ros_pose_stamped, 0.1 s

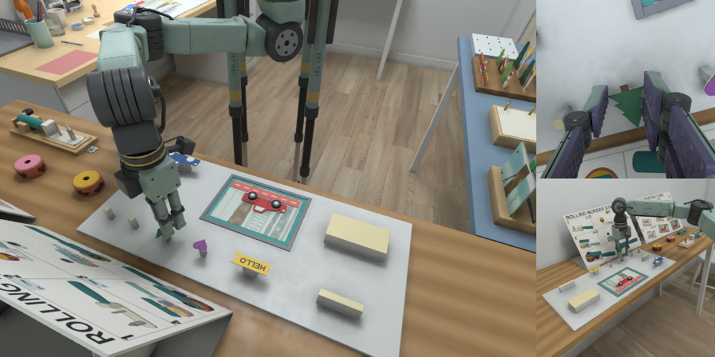R 756 -210 51, 0 0 -100, 65 76 0, 31. Base. Camera 1110 -30 496, -72 1 -69, 0 100 2
pose: {position: {x: 0.7562, y: -0.2097, z: 0.0506}, orientation: {x: 0.349, y: 0.937, z: 0.000, w: 0.000}}
gripper: {position: 0.0305}
base: {forward: 0.0000, left: 0.0000, turn_left: 0.000}

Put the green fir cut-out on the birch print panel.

pose: {position: {x: 0.7533, y: -0.2056, z: 0.0656}, orientation: {x: 0.349, y: 0.937, z: 0.000, w: 0.014}}
gripper: {position: 0.0257}
